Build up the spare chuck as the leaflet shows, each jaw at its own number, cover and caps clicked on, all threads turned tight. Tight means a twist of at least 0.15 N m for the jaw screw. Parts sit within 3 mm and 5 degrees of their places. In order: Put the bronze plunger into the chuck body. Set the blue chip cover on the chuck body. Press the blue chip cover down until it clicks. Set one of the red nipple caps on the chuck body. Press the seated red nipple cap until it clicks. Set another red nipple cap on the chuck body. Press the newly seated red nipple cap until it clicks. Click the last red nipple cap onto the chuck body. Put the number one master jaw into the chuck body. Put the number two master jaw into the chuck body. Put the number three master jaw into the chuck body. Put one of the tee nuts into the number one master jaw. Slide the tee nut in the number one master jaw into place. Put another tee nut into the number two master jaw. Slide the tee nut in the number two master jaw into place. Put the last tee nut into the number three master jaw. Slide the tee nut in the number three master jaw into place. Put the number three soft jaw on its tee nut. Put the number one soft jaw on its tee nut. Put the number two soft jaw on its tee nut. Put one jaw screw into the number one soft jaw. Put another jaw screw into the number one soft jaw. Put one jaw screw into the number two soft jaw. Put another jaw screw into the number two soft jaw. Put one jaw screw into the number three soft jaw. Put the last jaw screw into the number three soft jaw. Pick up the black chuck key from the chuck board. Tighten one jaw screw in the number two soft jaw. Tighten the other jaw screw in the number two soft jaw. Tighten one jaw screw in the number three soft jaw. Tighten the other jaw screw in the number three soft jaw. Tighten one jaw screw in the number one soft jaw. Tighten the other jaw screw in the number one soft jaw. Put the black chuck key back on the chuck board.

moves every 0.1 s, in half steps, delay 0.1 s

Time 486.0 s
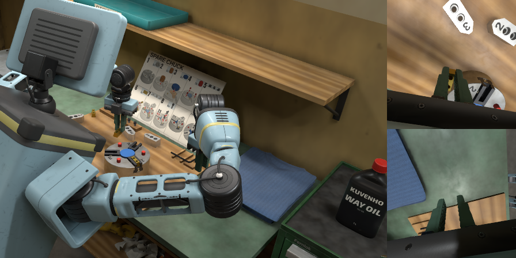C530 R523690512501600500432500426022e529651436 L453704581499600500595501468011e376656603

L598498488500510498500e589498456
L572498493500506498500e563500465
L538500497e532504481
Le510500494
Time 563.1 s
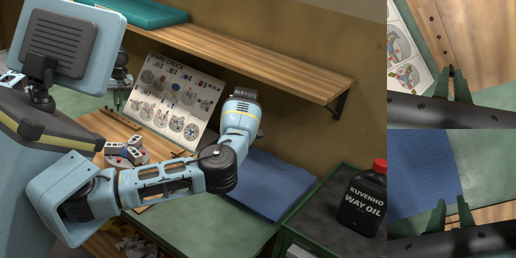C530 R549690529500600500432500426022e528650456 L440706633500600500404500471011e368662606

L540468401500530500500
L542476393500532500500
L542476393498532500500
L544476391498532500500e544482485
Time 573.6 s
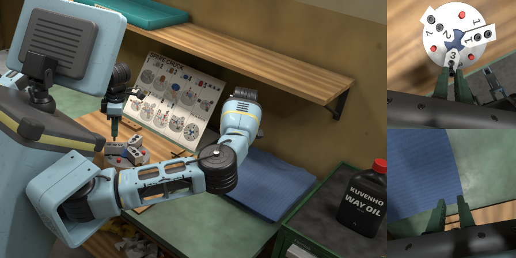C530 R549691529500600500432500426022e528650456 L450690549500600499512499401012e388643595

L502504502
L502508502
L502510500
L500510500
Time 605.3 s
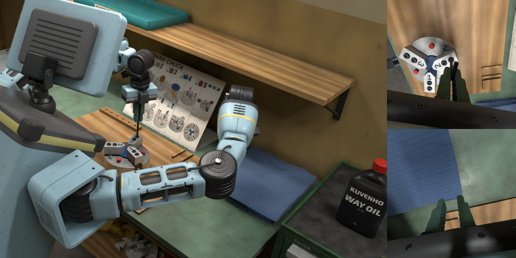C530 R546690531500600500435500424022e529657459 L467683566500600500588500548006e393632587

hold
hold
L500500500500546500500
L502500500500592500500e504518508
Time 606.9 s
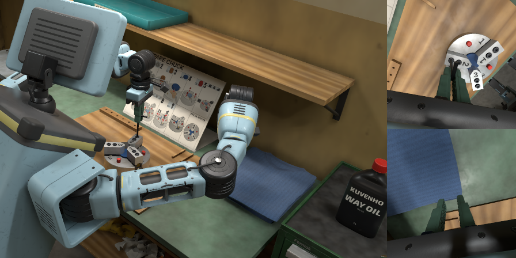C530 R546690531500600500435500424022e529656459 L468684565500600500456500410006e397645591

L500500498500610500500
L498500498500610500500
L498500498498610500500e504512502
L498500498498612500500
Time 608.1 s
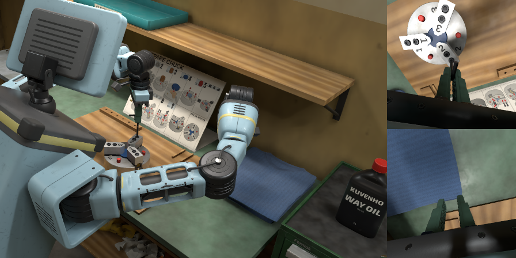C530 R546690531500600500435500424022e529657459 L467684565499600500481500598006e398650592

L500500500500564498500
L500500500500522498500
hold
hold
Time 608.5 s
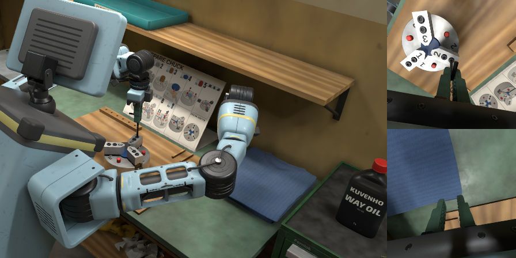C530 R546690531500600500435500424022e529657459 L467684565500600500520500598006e398651592

L500494500
L500488500500494500500e498480496
L500486500500484500500
L500490500500468500500
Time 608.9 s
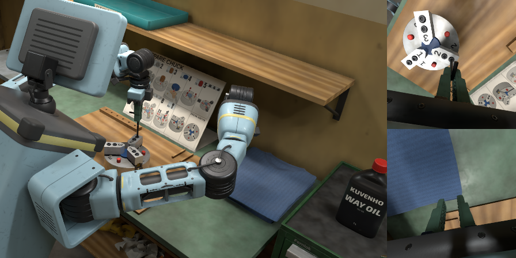C530 R547691531500600500435500424022e529657459 L467682565500600500517500599006e398650592

L500496498500434500500
L498500498500404500500e498488498
L496500498500390500500
L496500498500386500500e494480498
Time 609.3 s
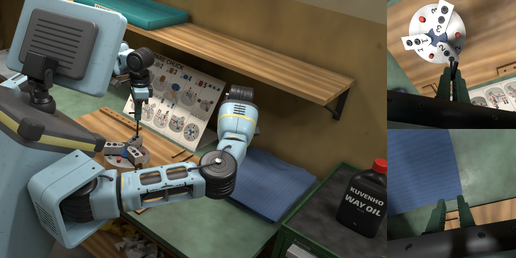C530 R547691531500600500435500424022e529657459 L467681565500600500462500593006e397647591

L498500498500384500500
L498500496500382500500
L498500498500382500500e494480496
L500498498500382500500
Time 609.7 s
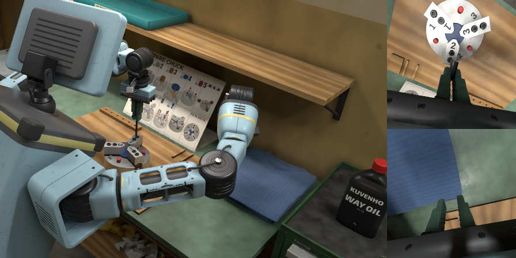C530 R546691531500600500435500424022e529657459 L466682564500600500405500530006e396644591

L498500498500380500500e494482496
L498500498498380500500
L498500500500382500500e494478494
L500500502500380502500
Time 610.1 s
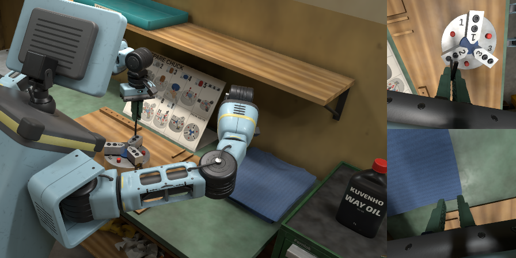C530 R546690531500600500435500424022e529657459 L466681564500600500417500445006e395640590

L498500500500380500500e492474492
L498500500500380500500
L496498502500380500500e492472490
L498500502500382500500
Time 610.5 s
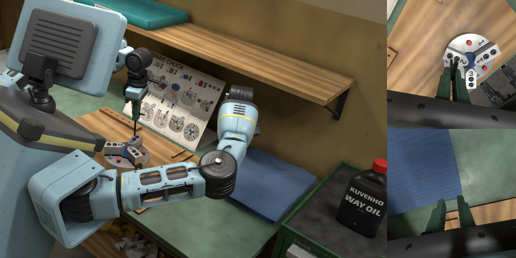C530 R546690531500600500435500424022e529657459 L465681564500600500492500400006e393635589

L496500500500382500500e492474490
L496500500500380500500
L496498500500380500500e492470486
L496500500500380500500
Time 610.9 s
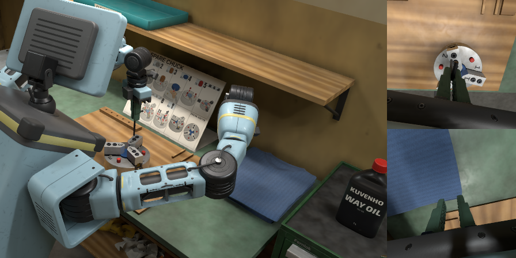C530 R546690531500600500435500424022e529657459 L465681564500600500573500431006e391629586

L496500500500382500500e492468482
L496500500500384500500
L498498500500402500500e498490494
L500500500500426500500e502516510
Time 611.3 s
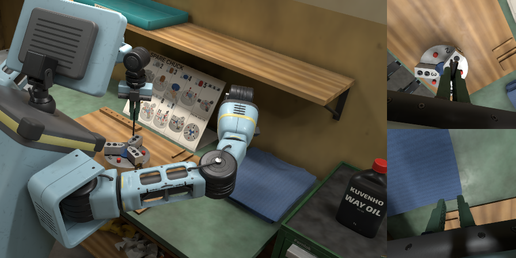C530 R546690531500600500435500424022e529657459 L464681564500600500599500511006e389622583

L500502500500456500500
Le502512508
L500498500
L500500500500500500500
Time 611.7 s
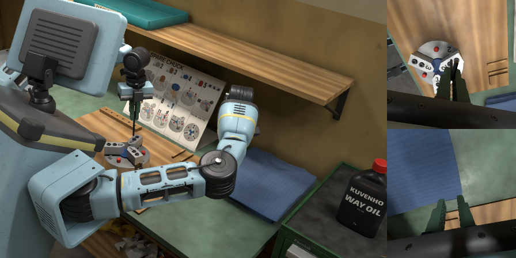C530 R547690531500600500435500424022e529657459 L464681564500600500593500537006e390625584

hold
hold
L508500504
L518502508
L520504508
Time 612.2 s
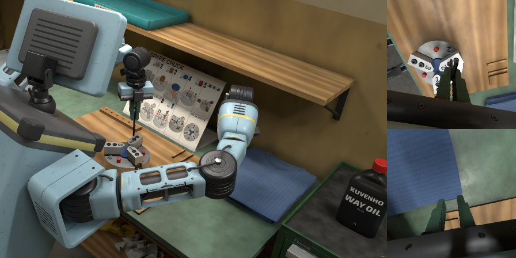C530 R546690531500600500435500424022e529657459 L464681565500600500593500537006e390625585

L514504504
hold
L500502500
L498504500
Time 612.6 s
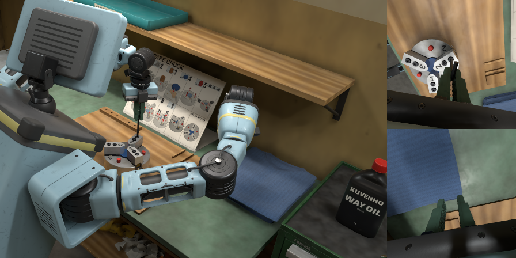C530 R547690531500600500435500424022e529657459 L467682566500600500593500537006e393627584

L498508500
L500506500500506500500
L500504500500512500500
L500502500500512500500
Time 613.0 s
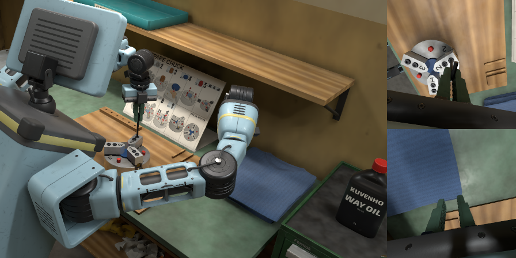C530 R546690531500600500435500424022e529657459 L467683566500600500593500536006e393627584

L500500500
hold
hold
L502500500500548500500e502506502
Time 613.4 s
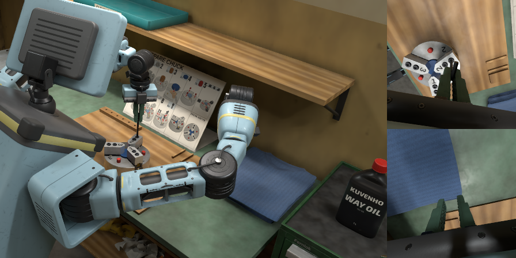C530 R547690531500600500435500424022e529657459 L467684566500600500595500531006e393628585

L502500500500596500500
L502500500500614500500
L502500500500616500500e506524512
L502500498498614500500
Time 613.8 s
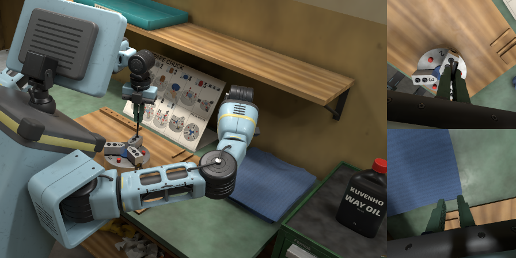C530 R547690531500600500435500424022e529657459 L467684566500600500597500474006e394632586

L502500498498614500500e504524510
L502500498500616500500
L502500498500616500500e506520506
L500502496500616500500
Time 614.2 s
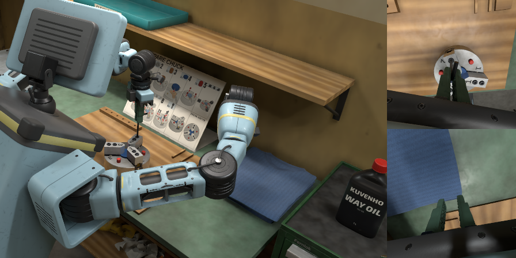C530 R546691531500600500435500424022e529657459 L468684566500600500543500410006e395637588

L500502496498616500500e504518506
L500502498498616500500
L500500498498614500500
L498500498500616498500e502516506
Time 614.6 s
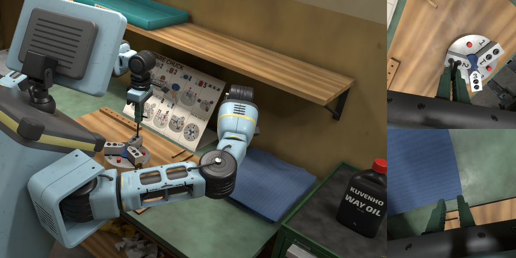C530 R546690531500600500435500424022e529657459 L468684565499600500459500409006e396641590

L498500498500616498500
L498500498498614500500
L498502498498616500500e502514504
L498502498500616500500
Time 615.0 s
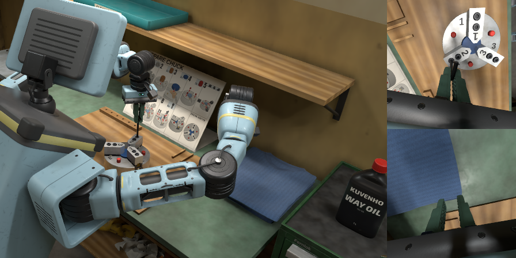C530 R546690531500600500435500424022e529657459 L467684565500600500404500472006e397645591

L498500498500616500500
L498500500498616500500e502516504
L498502500498616500500
L500502500498616500500
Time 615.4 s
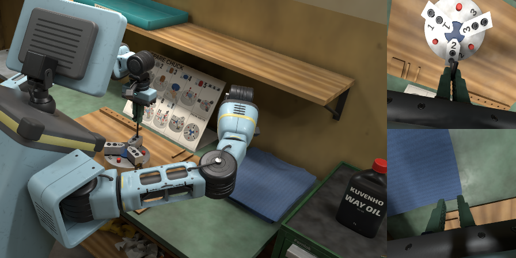C530 R547690531500600500435500424022e529657459 L467684565500600501417499556006e397648591

L500500500498616500500e502514502
L500500502498616500500
L500500502500608500500e500510502
L500500500500568500500
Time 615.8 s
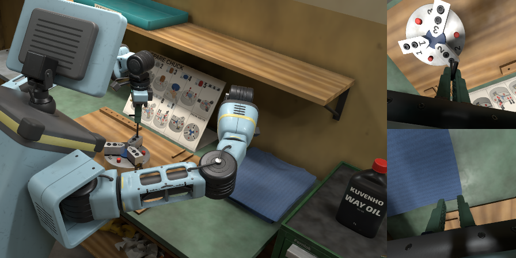C530 R547691531500600500435500424022e529657459 L467684565500600500489500599006e398651592

hold
L500500500498504500500
hold
hold
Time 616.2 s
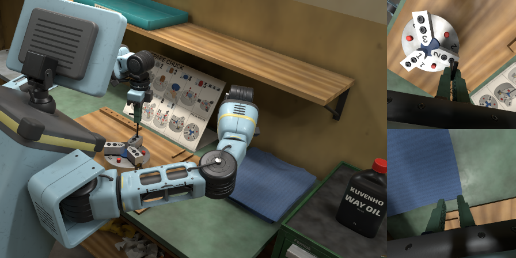C530 R547690531500600500435500424022e529657459 L467684565500600500520500598006e398652592

L500494500500498500500e498486498
L500488500500494500500e494480498
L500488500500482500500e494482498
L500492500500466500500
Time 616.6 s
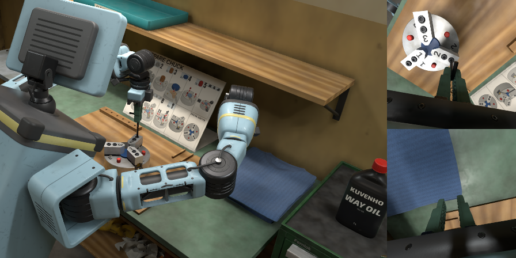C530 R546690531500600500435500424022e529656459 L467683565500600500518500598006e398650592

L500496500500434500500
L500498498500400500500
L500500498502384500500e494484498
L500500498502382500500
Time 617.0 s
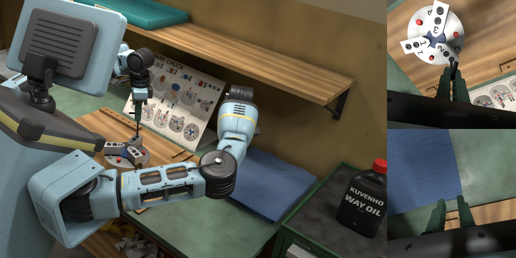C530 R546690531500600500435500424022e529657459 L467682565500600500470500595006e398648591

L500500498500382500500e496480496
L502500498500380500500
L502500500500380500500
L502500498500382500500e498482494
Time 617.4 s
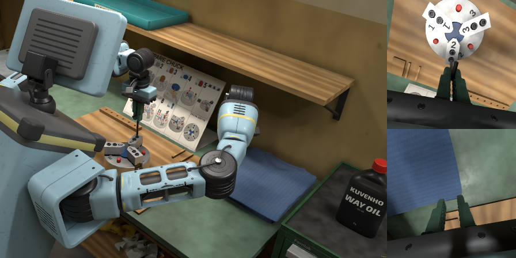C530 R546690531500600500435500424022e529657459 L467682565500600500407500536006e397644591

L502500500500382500500
L502500502500380500500e494478494
L502500502500382500500
L502500502500380500500e498478492
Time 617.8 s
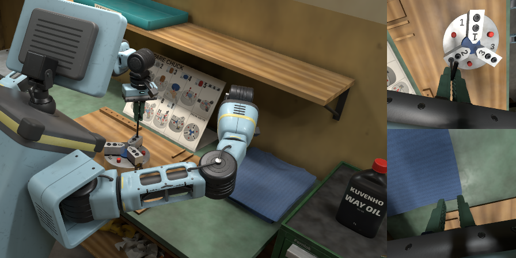C530 R547690531500600500435500424022e529657459 L467682565500600500413500450006e396640589

L502500502500380500500
L502498502500382500500e494478492
L500500502500382500500
L500500502500380500500e494476490
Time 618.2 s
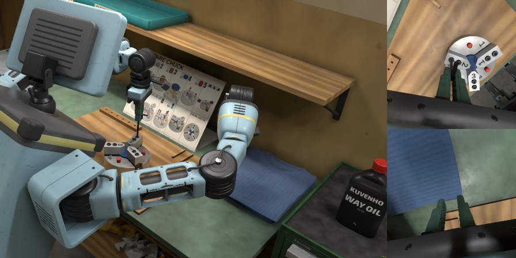C530 R546690531500600500435500424022e529657459 L468682565500600500485500401006e395636588

L498500502500380500500
L498500500500382500500e492472488
L498500500500382500500
L500500502500380500500
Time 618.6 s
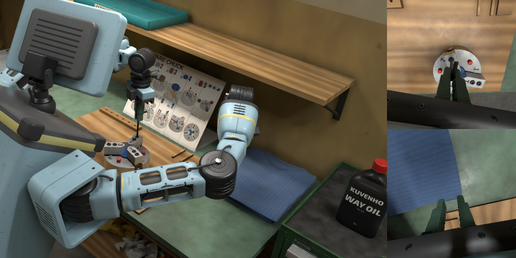C530 R546690531500600500435500424022e529657459 L468682566500600500568500426006e394630586

L498500502500380500500e494472484
L498500500500386500500
L498500498500406500500e498496498
L498504500500432500500e500514510
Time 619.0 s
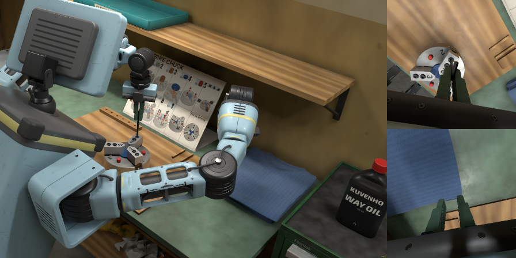C530 R547691531500600500435500424022e529657459 L467682566500600500600500506006e392625582

L500508502500464500500
L500508502
L500506500502506500500
L500502500500514500500
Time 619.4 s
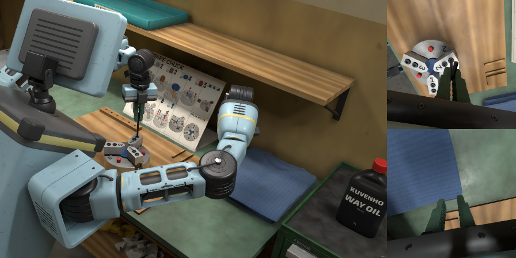C530 R547690531500600500435500424022e529657459 L467683566500600500593500537006e393627584

L500500500500510500500
hold
hold
L500500500500548500500
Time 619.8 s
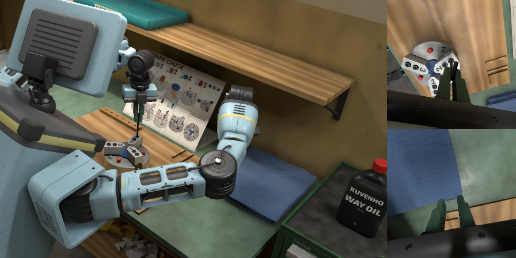C530 R547690531500600500435500424022e529657459 L467684566500600500595500531006e393627584

L502500500500598500500
L502502500500614500500e506524512
L502502500500614500500
L502502498500616500500e508524510
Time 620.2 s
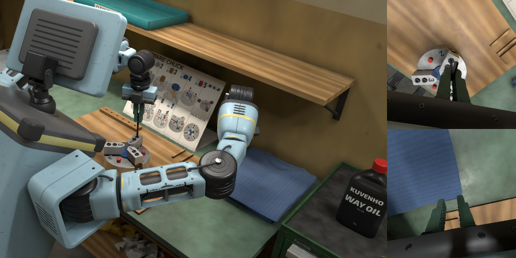C530 R546690531500600500435500424022e529657459 L467684566500600500597500475006e393631586

L502502498500616500500
L502502498498616500500e506522508
L502502498498616500500
L500502498500616500500
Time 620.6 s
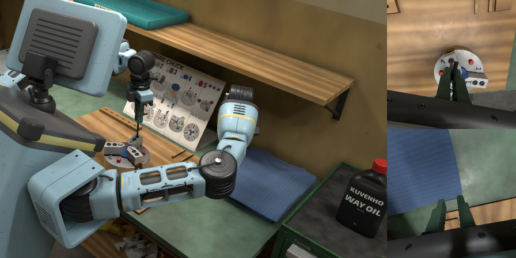C530 R546691531500600500435500424022e529657459 L468684566500600500544500410006e395636588

L500502498500616500500e504518506
L500502498500616500500
L500502496500616500500
L498502498500616500500e504514504
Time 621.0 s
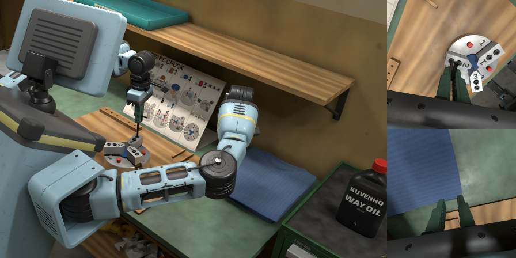C530 R546690531500600500435500424022e529657459 L468684565500600500459500409006e396641590

L498502498500616500500
L498500498500616500500
L498500498500616500500e504518504
L498500500498616500500
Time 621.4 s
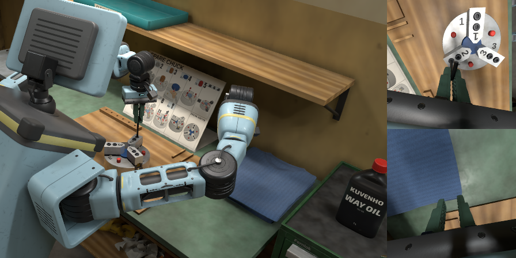C530 R546690531500600500435500424022e529657459 L467684565500600501404500473006e397645591

L498500500498616500500e502514504
L498500500500616500500
L498502500500616500500
L498502502500616500500e502510502
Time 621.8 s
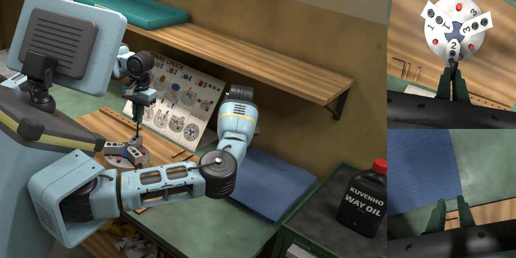C530 R546690531500600500435500424022e529656459 L467684565500600500417500556006e397648592

L500502502498616500500
L500500502498616500500
L500500502500610500500e502514502
L500500500500568500500
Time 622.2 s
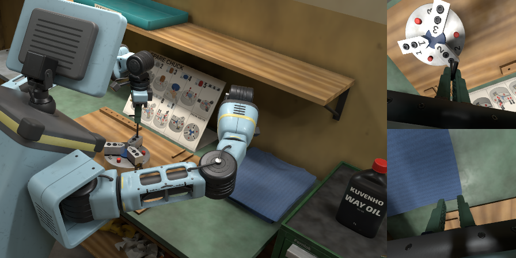C530 R546690531500600500435500424022e529657459 L467685565500600500489500599006e398652592

L500500500500524500500
hold
hold
L500494500500498500500e498486498
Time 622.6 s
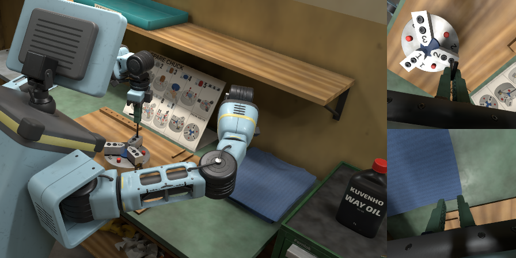C530 R546690531500600500435500424022e529657459 L467685566500600500520500598006e398652592

L500488500500494500500e494480498
L500488500500484500500e494482498
L500492500500468500500
L500496498500434500500
